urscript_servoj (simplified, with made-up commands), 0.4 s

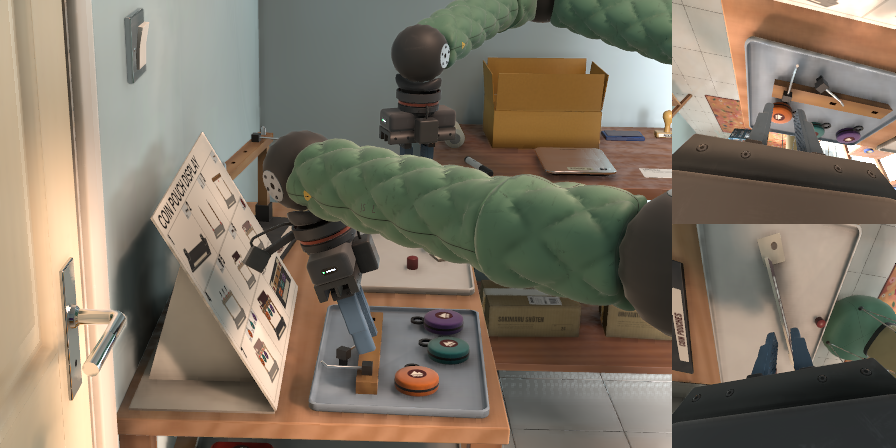R joints 102 54 -101 124 -86 85 -46, 645 -204 92, 0 0 -100, -90 -43 0, 20. L joints 97 58 -99 108 107 -98 51, 682 327 69, -35 -1 -94, 2 -100 0, 30. Torso joints 467. Camera 597 1504 611, 10 -94 -33, -99 -11 1
right: servoj([1.7770, 0.9364, -1.7561, 2.1574, -1.4973, 1.4804, -0.8049])
right: rq_move(209)
left: servoj([1.6859, 1.0151, -1.7309, 1.8859, 1.8717, -1.7047, 0.8911])
left: rq_move(185)
set_torso([0.467])

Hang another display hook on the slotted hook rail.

left: servoj([1.6845, 1.0114, -1.7304, 1.8870, 1.8704, -1.7033, 0.8948])
